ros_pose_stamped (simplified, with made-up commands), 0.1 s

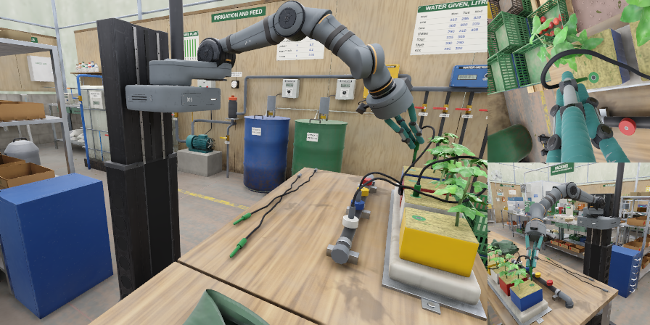R 794 234 195, 49 50 -71, 43 -85 -30, 15. Base. Camera 724 -691 320, -46 85 -25, 87 49 2
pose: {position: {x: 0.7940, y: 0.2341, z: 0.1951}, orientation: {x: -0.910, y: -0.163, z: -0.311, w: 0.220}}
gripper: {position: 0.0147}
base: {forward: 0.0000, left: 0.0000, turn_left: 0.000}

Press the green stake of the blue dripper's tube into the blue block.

pose: {position: {x: 0.7930, y: 0.2330, z: 0.1891}, orientation: {x: -0.912, y: -0.162, z: -0.307, w: 0.220}}
gripper: {position: 0.0003}
